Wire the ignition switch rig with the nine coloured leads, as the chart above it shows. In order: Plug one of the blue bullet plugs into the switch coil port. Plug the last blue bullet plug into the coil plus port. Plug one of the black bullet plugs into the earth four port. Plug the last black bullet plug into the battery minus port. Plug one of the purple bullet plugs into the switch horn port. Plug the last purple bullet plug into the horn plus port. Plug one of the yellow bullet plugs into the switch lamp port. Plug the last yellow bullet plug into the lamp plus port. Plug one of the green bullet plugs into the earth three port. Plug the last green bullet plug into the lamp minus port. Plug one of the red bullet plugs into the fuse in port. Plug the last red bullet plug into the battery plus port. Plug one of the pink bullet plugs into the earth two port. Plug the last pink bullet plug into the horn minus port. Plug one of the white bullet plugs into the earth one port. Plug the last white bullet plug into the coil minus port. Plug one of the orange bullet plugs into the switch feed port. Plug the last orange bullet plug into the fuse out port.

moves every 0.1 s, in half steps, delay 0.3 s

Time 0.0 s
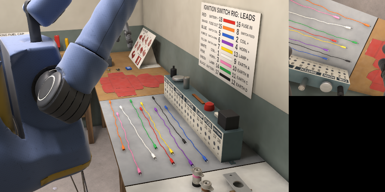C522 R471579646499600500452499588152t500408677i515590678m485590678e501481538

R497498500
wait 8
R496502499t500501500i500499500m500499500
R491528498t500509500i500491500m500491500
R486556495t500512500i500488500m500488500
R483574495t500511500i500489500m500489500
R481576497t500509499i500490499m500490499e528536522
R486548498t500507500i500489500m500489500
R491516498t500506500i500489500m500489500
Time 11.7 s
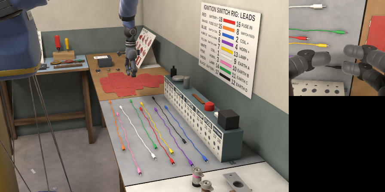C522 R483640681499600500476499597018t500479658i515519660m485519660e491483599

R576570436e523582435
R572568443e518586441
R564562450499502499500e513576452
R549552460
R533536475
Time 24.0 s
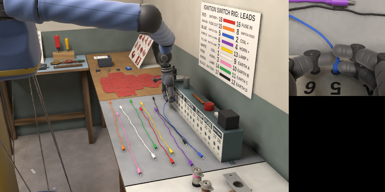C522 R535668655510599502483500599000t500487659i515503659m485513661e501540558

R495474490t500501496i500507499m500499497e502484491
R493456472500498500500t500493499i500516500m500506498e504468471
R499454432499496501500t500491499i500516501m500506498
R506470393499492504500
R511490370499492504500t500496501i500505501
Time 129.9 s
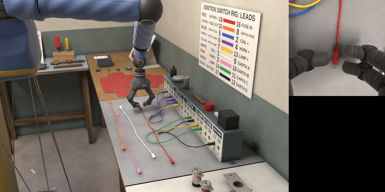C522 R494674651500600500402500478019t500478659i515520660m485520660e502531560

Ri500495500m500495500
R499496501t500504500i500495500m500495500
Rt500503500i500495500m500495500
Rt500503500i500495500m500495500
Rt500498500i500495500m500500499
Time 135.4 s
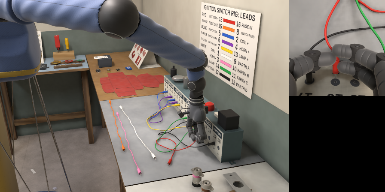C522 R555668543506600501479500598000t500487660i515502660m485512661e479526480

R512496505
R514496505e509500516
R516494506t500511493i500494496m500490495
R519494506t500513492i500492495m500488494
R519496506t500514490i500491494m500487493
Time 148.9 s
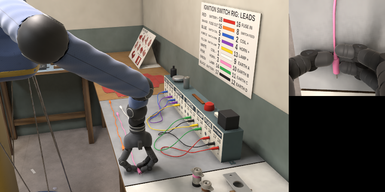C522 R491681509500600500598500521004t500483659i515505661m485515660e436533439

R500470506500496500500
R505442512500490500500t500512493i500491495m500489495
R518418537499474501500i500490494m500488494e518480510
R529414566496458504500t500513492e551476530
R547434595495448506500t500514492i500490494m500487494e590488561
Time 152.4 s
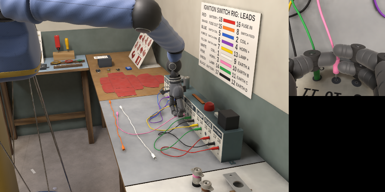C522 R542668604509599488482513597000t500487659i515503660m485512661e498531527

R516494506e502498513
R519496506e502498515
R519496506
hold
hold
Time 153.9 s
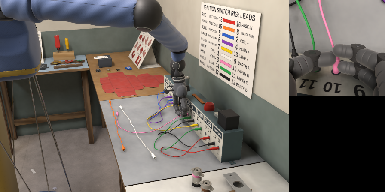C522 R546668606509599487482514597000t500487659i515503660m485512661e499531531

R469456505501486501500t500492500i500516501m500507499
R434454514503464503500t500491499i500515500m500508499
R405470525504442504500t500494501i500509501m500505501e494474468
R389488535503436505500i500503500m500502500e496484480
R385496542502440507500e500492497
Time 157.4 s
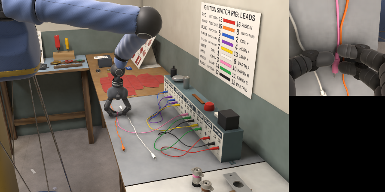C522 R460680637493600504400493496004t500484659i515509660m485513660e500541547

R499496501t500505498i500499499m500497499
R502474504500502500500i500499499
R506446508500506500500m500497499
R528424520501522499500t500504498i500497499m500496498
R550416534501538496500e505446494
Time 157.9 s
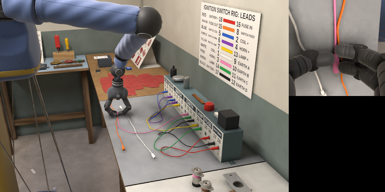C522 R460680637493600504400493496002t500485659i515507660m485513660e500541547

R575434548501552496500t500505497i500496498m500495498e503460508
R591458560500564494500e504482517
R599480564501570493500t500506497m500494498e502500531
R599494566501572493500i500496497m500494497e502508540
R602496566500572492500t500507496i500495497
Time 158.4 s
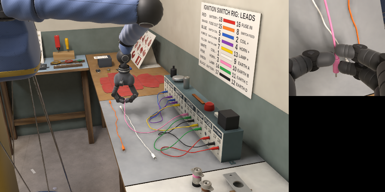C522 R476662647498600507406496534001t500486659i515506660m485513660e502530547

R600498565498572490500t500508496m500493497
R600496568498572490500m500493496
R597502565497568492500t500509495i500494497m500492496e495522578
R587514556498556493500e493524577
R574526547498542493500t500509494i500493496m500491495e491528567
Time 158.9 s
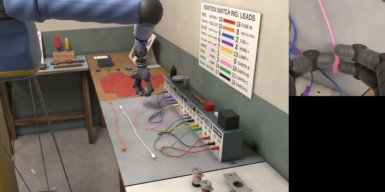C522 R501661662506600504441500581001t500486659i515505660m485513661e502532558

R556532531498526496500t500510494e492528551
R538526520498512496500i500493496m500490495e492522536
R519514509t500511494i500492496
R504502504t500512493m500489495
R499498501501500499500i500492495m500489494
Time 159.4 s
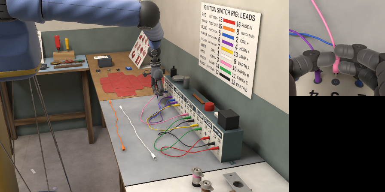C522 R522667674509600499478503597000t500486659i515505660m485513661e500538576

R497498500t500513492i500491495m500488494
hold
R504500504500502497500
R510502506t500514491i500490494m500487493
R512502505500502500500
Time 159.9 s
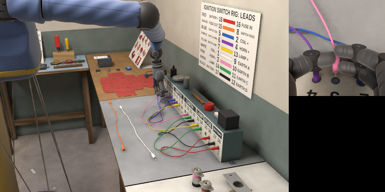C522 R524668674510599499479503598000t500486659i515504660m485513661e500539578

R510500504t500515490i500489493m500486493
R510498504
R510496504t500517489i500489493m500485492
hold
R504498501
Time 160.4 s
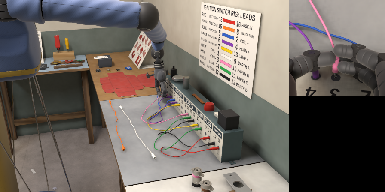C522 R527669675511599499480503598000t500486660i515504660m485512661e499540579

Rt500518488i500488492m500484491
hold
Rt500519487i500487492m500483491
R510498504
R517496505
R522496506t500520486i500486491m500482490
R524498506
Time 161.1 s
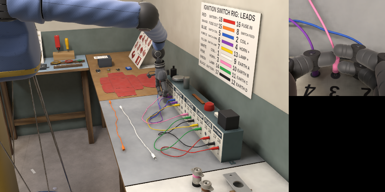C522 R528668676511599499480503598000t500487660i515504660m485512661e499540580

R522498506
hold
R506498502
R499498499
R497498500
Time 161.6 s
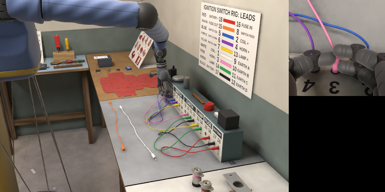C522 R530668676510599499480504598000t500487660i515503660m485512662e499540582

hold
R497498500
hold
hold
Rt500514490i500493494m500488492
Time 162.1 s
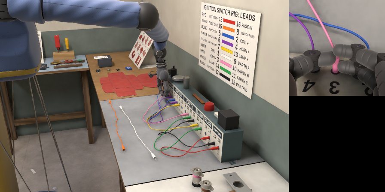C522 R530668676511599499480503598000t500487660i515503660m485512662e499540581

R499496499t500501496i500506498m500499496
R490478494500504500500t500493500i500515500m500507498
R479458481500512500500t500491500i500516500m500508498
R459458450500532503500t500491500i500513501e508484446
R447472418502548504500t500496499i500506500e510480426
R450486394502550504500i500501500m500501500e509476409
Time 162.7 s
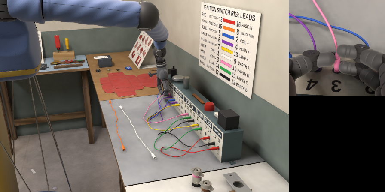C522 R529666675511599498482503598006t500484659i515512659m485515660e499539580

R463494385502544504500t500501500e505482398
R474500378500536506500
R481500376499532504500
R484500376500530503500
R484500379500530503500e482504379
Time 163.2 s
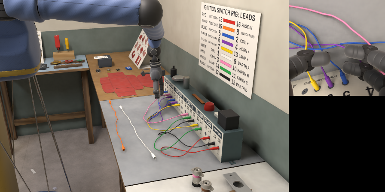C522 R518661651508600497520501598019t500478659i515520660m485520660e502533558

R483500378500528503500e478500387
R483500378500528503500e472498384
R484500376500530503500e465504380
R486498378500530503500e459504383
R484500376500530503500e453500384
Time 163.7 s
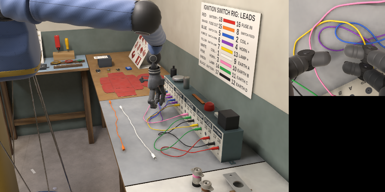C522 R514661617505600496546501589018t500479659i515520660m485520660e498533526

R484500379501528501500e448498387
R484500379501528501500e443500390
R483500381501528501500e439498395
R483500378501530501500e431496394
R484500379501530501500e427494398
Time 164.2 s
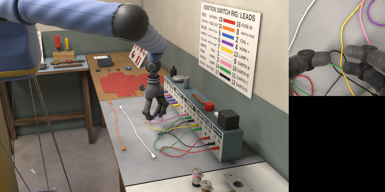C522 R511662584503600497568500573018t500479659i515520660m485520660e486533495

R483504378501528501500e422498401
R483510383501528501500e426500415
R484526398501526501500
R488542417501524501500
R488546441500518500500
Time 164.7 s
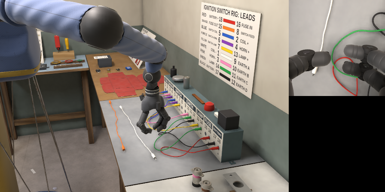C522 R507663552501600499585500553018t500479659i515520660m485520660e468532467

R491536462500512500500e473524479
R495518485
R497504495
hold
hold
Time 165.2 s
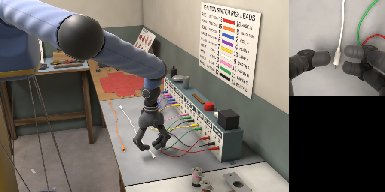C522 R505673534499600500593501538018t500479659i515520660m485520660e455535455

R500510506498508490500
R505524507498514485500
R503532505498512487500
R500530503498506493500t500504500i500497501m500496501
R499516501t500505500i500496501
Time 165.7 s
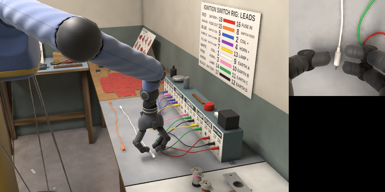C522 R505676535505600499594496533018t500479659i515520660m485520660e454537454

Ri500495500m500495500
R496498502t500504500i500495500m500495500
Rt500503500i500495500m500495500
Rt500503500i500495500m500495500
Rt500498500i500495500m500500499
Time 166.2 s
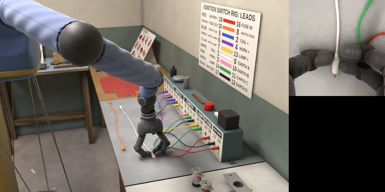C522 R506681535508600498595493530009t500484659i515515660m485515660e455540455

Ri500495500
Ri500494500
Ri500494500
Ri500495499
Rt500504498i500498498m500498499
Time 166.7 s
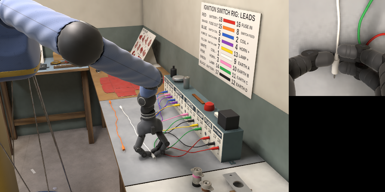C522 R506681535508600498595493530005t500484658i515509660m485514660e455540455

R499492501m500497499
R499470504
R501446511500494500500t500503499
R510424533499478501500t500503499e518472513
R523416561496462504500t500504499i500498499m500497499e545468537
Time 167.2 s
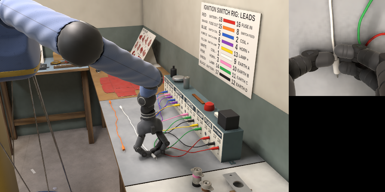C522 R506678535508600498595493530002t500485658i515505659m485514659e454539454

R534432589492448506500i500497499m500496499e570478565
R536456607492440506500t500505498e585488589
R539478615491438508500i500496498m500495498e591496605
R540490618490438505500t500506497i500496498m500494498e589502617
R538496620490438502500i500495498m500494497e582498618
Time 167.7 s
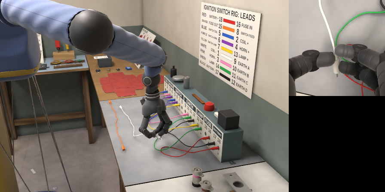C522 R511663549506600497581497558001t500486658i515506660m485514660e462533461

R537496618490438502500t500507496i500495497m500493497
R537494618490438502500i500494497
R535496620490438499500t500508496m500492496
R537498618491438498500e551494623
R536500613491440498500t500509495i500494497
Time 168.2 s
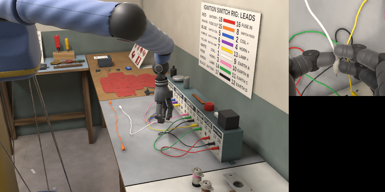C522 R522661580505600492537506593000t500486658i515505660m485513660e485532491

R537512594493450496500t500510494i500493496m500491495
R536526574496464496500
R534530549497480497500t500511494m500490495
R530524529500490497500i500492496
R518512513t500511493i500492495m500489495
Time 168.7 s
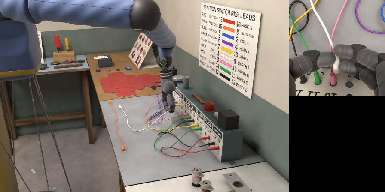C522 R532663608511599488486513598000t500486659i515504660m485513660e497531523

Rt500512493i500491495
Rt500513492m500488494
Ri500490494
Rt500514491m500487493
hold
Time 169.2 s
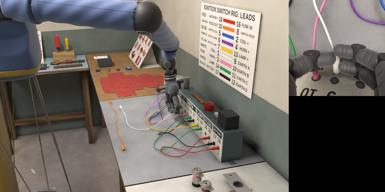C522 R538668614513598489479514597000t500487659i515504660m485513661e499534532

R499498501i500489494m500486493
R504500501501504496500
R507500501501510493500t500515490i500489493m500485492
R509498502t500516489i500488492
R510498504
